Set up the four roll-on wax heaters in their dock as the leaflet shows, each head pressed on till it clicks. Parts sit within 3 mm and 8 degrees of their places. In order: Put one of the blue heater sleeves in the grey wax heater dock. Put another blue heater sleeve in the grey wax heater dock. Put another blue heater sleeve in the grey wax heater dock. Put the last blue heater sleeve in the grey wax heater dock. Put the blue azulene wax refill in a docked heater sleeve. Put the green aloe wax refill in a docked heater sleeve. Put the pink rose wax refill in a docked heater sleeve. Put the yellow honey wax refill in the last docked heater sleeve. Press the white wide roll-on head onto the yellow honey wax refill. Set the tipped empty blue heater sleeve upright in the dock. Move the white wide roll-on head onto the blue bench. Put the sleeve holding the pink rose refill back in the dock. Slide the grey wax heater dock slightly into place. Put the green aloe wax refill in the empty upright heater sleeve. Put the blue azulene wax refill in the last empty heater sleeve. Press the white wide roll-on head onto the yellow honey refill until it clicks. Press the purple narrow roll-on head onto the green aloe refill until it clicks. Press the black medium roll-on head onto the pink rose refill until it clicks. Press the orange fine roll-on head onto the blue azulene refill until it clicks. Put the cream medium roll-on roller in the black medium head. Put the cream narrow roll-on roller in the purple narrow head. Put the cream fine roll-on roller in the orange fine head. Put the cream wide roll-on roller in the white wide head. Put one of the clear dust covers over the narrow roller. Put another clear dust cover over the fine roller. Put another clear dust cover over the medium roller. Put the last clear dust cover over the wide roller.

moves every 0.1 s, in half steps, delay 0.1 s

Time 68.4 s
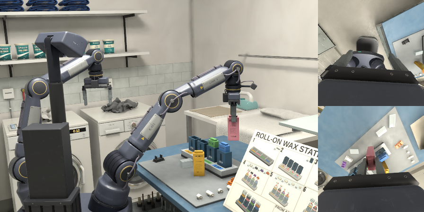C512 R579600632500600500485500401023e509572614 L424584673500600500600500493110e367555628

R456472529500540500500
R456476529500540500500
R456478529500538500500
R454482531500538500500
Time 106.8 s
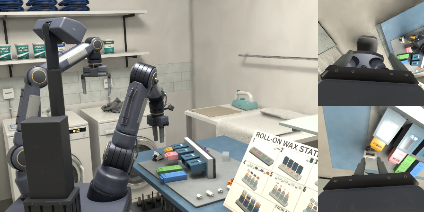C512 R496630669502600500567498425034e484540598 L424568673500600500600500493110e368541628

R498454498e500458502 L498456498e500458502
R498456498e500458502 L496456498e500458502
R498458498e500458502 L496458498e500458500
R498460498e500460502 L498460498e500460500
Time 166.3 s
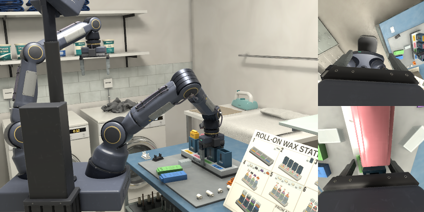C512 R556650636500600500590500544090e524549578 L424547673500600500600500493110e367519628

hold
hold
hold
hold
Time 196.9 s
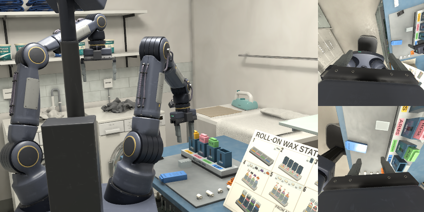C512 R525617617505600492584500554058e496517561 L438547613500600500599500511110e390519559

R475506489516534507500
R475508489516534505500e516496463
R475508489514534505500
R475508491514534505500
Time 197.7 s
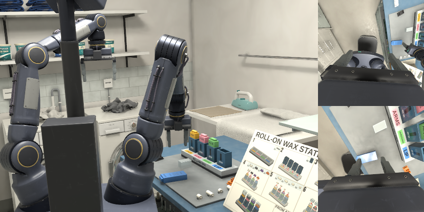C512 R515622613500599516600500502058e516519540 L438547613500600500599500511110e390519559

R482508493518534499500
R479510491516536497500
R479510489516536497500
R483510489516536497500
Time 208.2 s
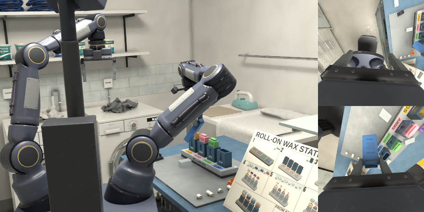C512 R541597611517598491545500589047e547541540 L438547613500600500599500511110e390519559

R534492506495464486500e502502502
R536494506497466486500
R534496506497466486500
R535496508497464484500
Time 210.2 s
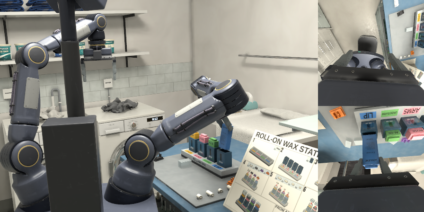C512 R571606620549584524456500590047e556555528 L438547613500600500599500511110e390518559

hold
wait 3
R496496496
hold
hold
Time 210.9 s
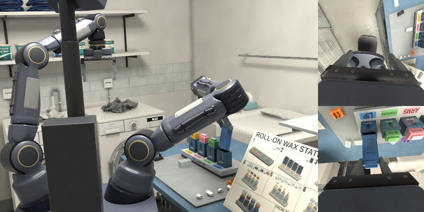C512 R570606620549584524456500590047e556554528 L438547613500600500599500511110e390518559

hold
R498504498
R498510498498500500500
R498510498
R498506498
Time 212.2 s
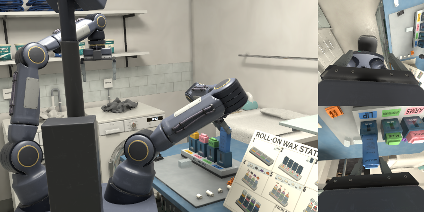C512 R569609619556578528455500589047e555553528 L438547613500600500599500511110e390518559

R490506493505502490500e502504498
R483514489511502481500
R485528491507500486500
R494542494
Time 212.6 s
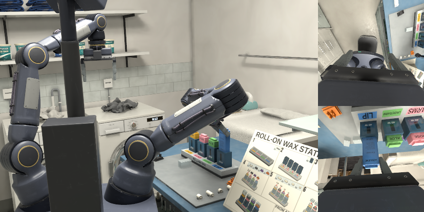C512 R567613618563571531456500590047e555554528 L438547613500600500599500511110e390519559

R498552498
R498552498e519530515
R496542498
R496530498
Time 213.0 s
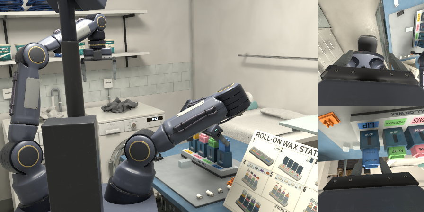C512 R567624618563571531456500590047e558559531 L439547613500600500599500511110e390518559

R498518496
R500510496
hold
R498500498
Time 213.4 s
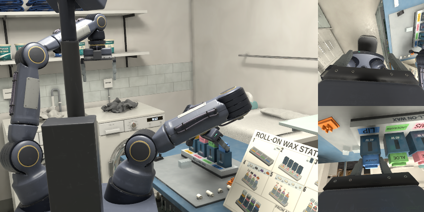C512 R567628618563572531456500590047e559561532 L438547613500600500599500511110e390518559

hold
hold
R498496498502500500510
R498496498502500500507
hold
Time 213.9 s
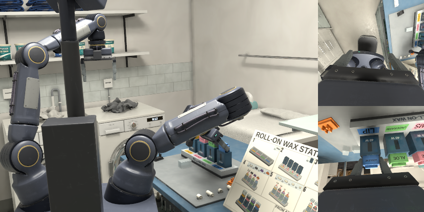C512 R567627618563571531456500590047e559561532 L438547613500600500599500511110e390518559

R498498498
hold
hold
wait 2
R498488498
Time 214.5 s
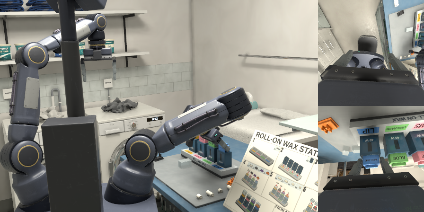C512 R567628618563571531456500590054e559561532 L438547613500600500599500511110e390518559

R498476498
R498454498
R500436496e481470483
R498422496e479468479
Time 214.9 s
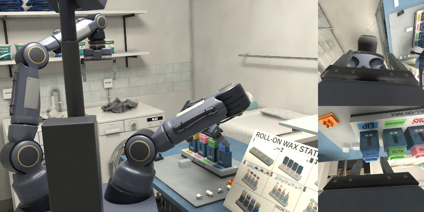C512 R567621618563571531456500590054e557557530 L438547613500600500599500511110e390518559

R498416498e477468481
R498422498e479474485
R498440498e485484489
R500458498e492488494
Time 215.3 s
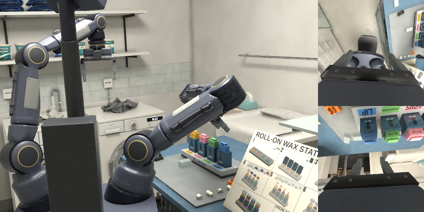C512 R567603618563571531456500590054e552550525 L438548613500600500599500511110e390519559

R500474498500500498500e496494498
hold
hold
hold
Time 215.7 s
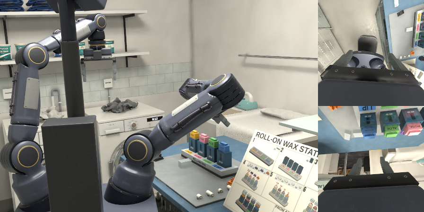C512 R567600618563571531456500590054e552549525 L438547613500600500599500511110e390519559

hold
R500494496500502502500
R500488492502508504500e492488498
R499478488506514506500e480474497
R499468484508522508500e472464496
R495460482511528511500e464456498
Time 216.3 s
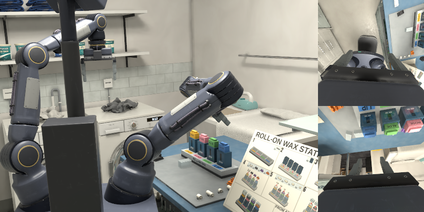C512 R567598617563572529461497592054e550547525 L439547613500600500599500511110e390518559

R491452485513534515500e452446501
R481448487517538517500e442442505
R468448494519542519500e433438514
R452448505519546523500e423434527
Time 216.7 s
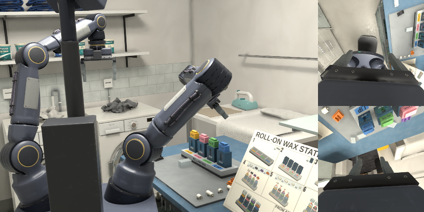C512 R565587614561577520490483598054e536532525 L438548613500600500599500511110e390519559

R439454518520544525500e422440539
R426464530520544525500e421446547
R412476543520544527500e417452561
R405492556518542529500
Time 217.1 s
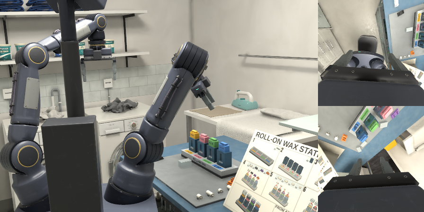C512 R553579618552584513523471593054e523523532 L438547613500600500599500511110e390519559

R396506564514542531500
R394520566510540531500e435484584
R392532569508540534500e445496587
R402542564504536534500e459506583
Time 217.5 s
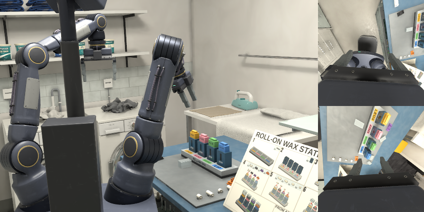C512 R528581634534594507560473575054e504516554 L438548613500600500599500511110e390519559

R405546562502532534500e467512580
R415548553500530532500e474516574
R427544544500526528500e482518561
R440536534499520522500e487516549
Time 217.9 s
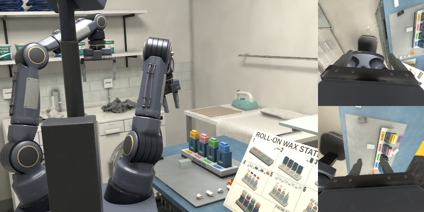C512 R509591647512599502581489557054e497520570 L438547613500600500599500511110e390519559

R455530525499516518500e492514539
R471520516499510512500e496512526
R484508507498506506500
R494500500500502502500
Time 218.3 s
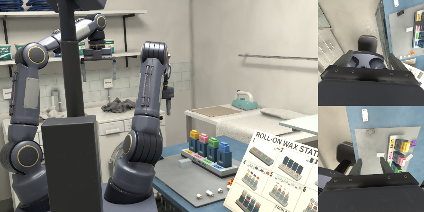C512 R501597652501600500587499549054e496522575 L438547613500600500599500511110e390519559

hold
hold
R492500504500500500482
R485504517
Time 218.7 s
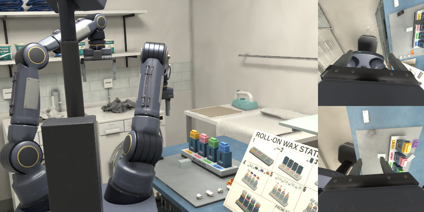C512 R500598652500600500588500548054e496522576 L438547613500600500599500511110e390519559

R472520536
R463538550
R456554561
R454564565
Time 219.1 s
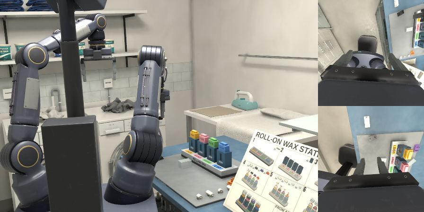C512 R494604661500600499588500548036e491528587 L438547613500600500599500511110e390519559

R454572563
R456578561
R459582557
R463586550502498500500
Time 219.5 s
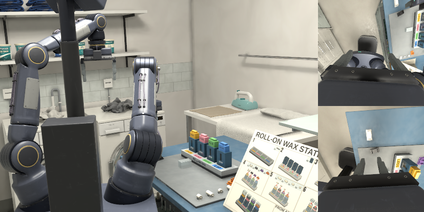C512 R485618674500600499588500548036e486537599 L438547613500600500599500511110e390519559

R468590542
R476590533
R483584521
R491566511
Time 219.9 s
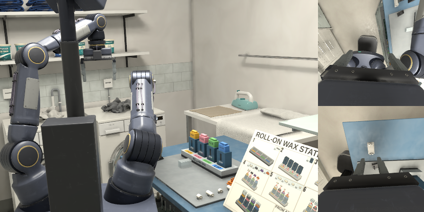C512 R478640684500600499587500548036e481555612 L438547613500600500599500511110e390519559

R496544504
R498526500
R498512498
hold
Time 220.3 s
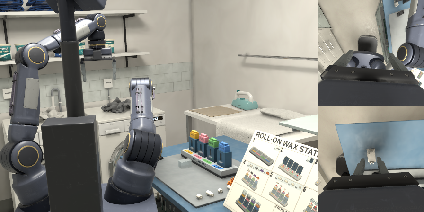C512 R477649686500600500587500548036e480558614 L438547613500600500599500511110e390519559

hold
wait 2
R500504498
R500512498
R500524498
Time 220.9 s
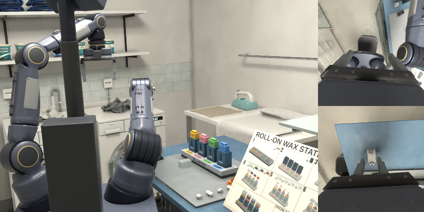C512 R478650686500600500587500548036e480559614 L438547613500600500599500511110e390519559

R502530498
R502526498
R500516498502502500483
hold
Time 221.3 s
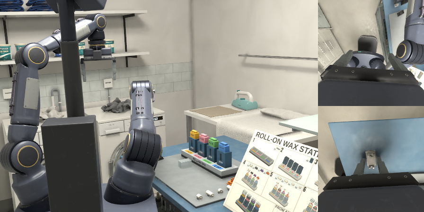C512 R478656686500600500588500548036e480562616 L438547613500600500599500511110e390519559

R500502496
R500500498
hold
hold
R500500498500498500494
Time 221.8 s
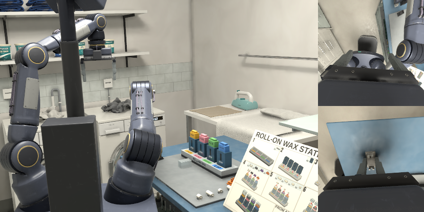C512 R478657686500600501588500548023e480562616 L438547613500600500599500511110e390519559

hold
hold
R500488498
R502474496
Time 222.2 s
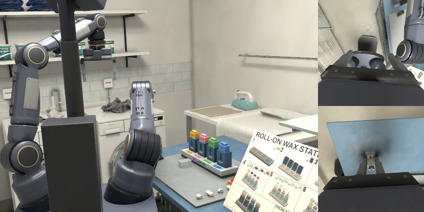C512 R478657686500600500587500548023e480562616 L438547613500600500599500511110e390519559

R512450495
R523430491500502500500
R541420488
R557418485
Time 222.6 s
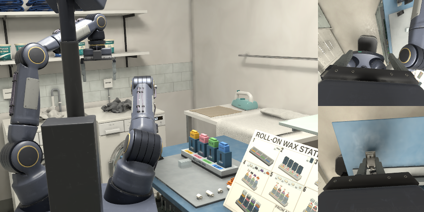C512 R483643684500600501588500548023e484554611 L438547613500600500599500511110e390519559

R569424482500502500500
R575428480
R583434477498502498500e531474478
R587440477
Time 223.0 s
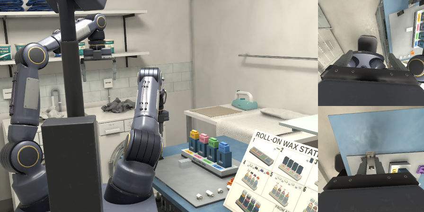C512 R500628681500600500588500547023e492546605 L438547613500600500599500511110e390519559

R587446479500502500500
R591450477
R593456476500502500500
R593462476
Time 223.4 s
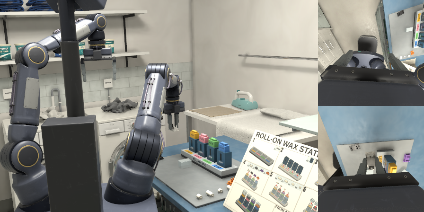C512 R517618677500600500589500546023e498543602 L438547613500600500599500511110e390518559

R589470477500502498500
R581480479
R561496482
R539508488
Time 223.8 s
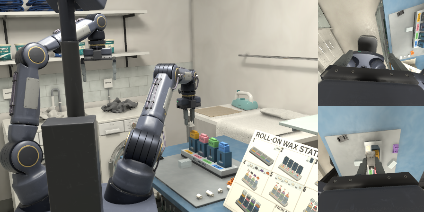C512 R536613673500600500590500545023e507543600 L439547613500600500599500511110e390518559

R520514493
R504516498
R498510498
hold
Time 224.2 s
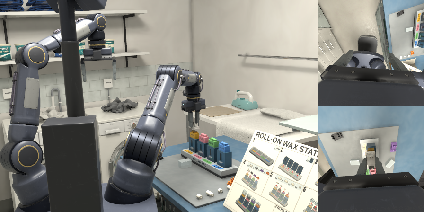C512 R540617672500600500589500545023e509545600 L438547613500600500599500511110e390518559

hold
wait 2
R498506498
R500516498
R500524498
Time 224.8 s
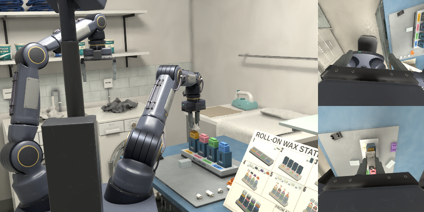C512 R540618672500600500589500545023e510545600 L438547613500600500599500511110e390518559

R498526498
R498526498
R498532498
hold
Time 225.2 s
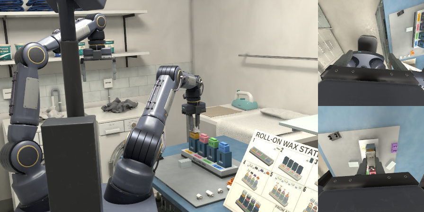C512 R540621672501600501590499545023e510546601 L438547613500600500599500511110e390518559

R498530496498500502500
hold
hold
R498528496
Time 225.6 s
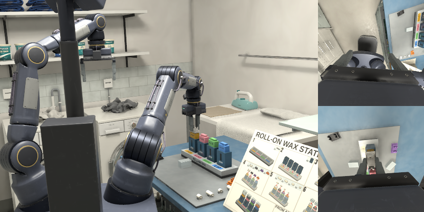C512 R540621672500600501590499545023e510546601 L438548613500600500599500511110e390519559

R498528496
R498528496
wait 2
R498520496
R498510496
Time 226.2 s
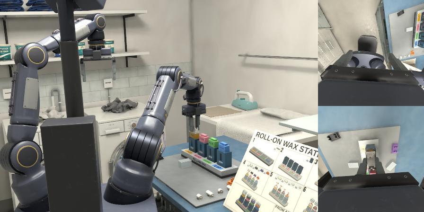C512 R540622672500600501590499545023e510546601 L438547613500600500599500511110e390519559

R498494496
R498476496
R498468496
R496470496
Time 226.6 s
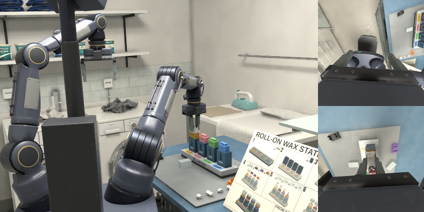C512 R540620672500600500590500545023e510546601 L439548613500600500599500511110e390519559

R496482496
hold
hold
hold
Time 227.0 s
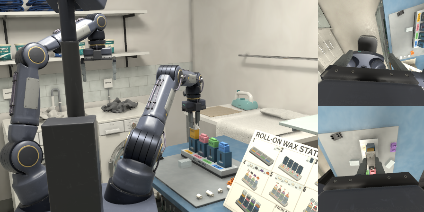C512 R540617672500600501589499545023e510545600 L438547613500600500599500511110e390518559

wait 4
R498510496
R498520496
R498522496
R498518496500500500511
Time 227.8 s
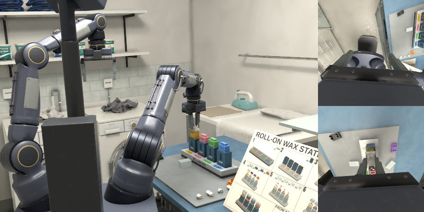C512 R540619672500600501589499545023e510545600 L438547613500600500599500511110e390518559

hold
R498500498
hold
hold
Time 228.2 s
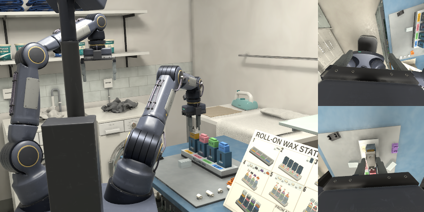C512 R540622672500600501589499545034e510546601 L438547613500600500599500511110e390518559

hold
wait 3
R500498498
hold
hold
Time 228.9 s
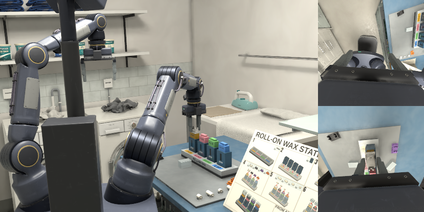C512 R540622672500600501589500545034e510546601 L438547613500600500599500511110e390518559

hold
R498488496
R498474496
R500456498
R506444502502500502500
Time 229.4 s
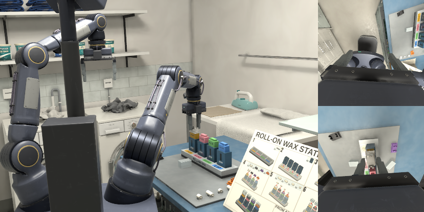C512 R541617672500600501589500545034e510545600 L438547613500600500599500511110e390518559

R521448509508500504500
R541466514512500505500
R561492522519500509500
R574516530523500513500
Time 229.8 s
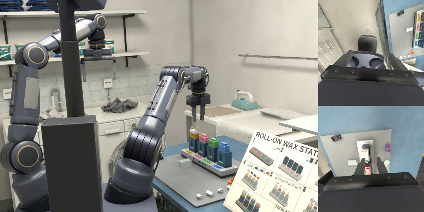C512 R549610676496599510590500545034e516549600 L438547613500600500599500511110e390518559

R576540532525500513500
R572556530527500512500
R558568525527500512500
R545578519527502510500
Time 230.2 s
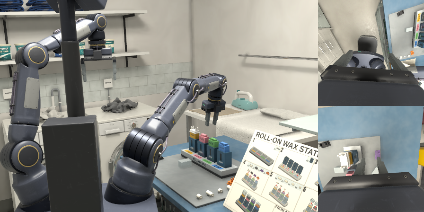C512 R564622682486595527589501545034e529562601 L439547613500600500599500511110e390518559

R529584514523502509500
R515582509516500507500
R506578504510500503500
R500562500
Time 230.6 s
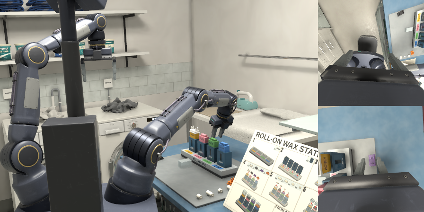C512 R569640685481590539590500544034e535570600 L438547613500600500599500511110e390518559

R498536498502500500500
R496522498
R498508498
hold
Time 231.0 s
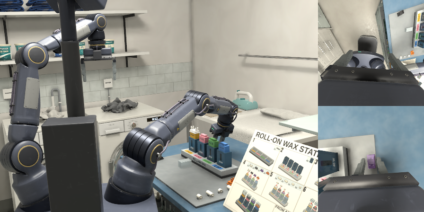C512 R569646685481590540590500544034e536573600 L438547613500600500599500511110e390518559

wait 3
R498504496
R498514496
R498524496
R500528496
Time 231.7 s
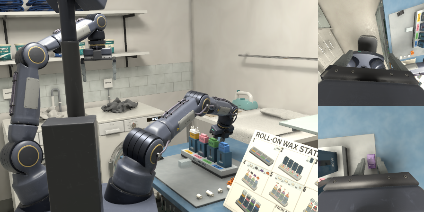C512 R569648685481590540590500544034e536573600 L438547613500600500599500511110e390518559

R500524496
R500514496
R498506498
hold
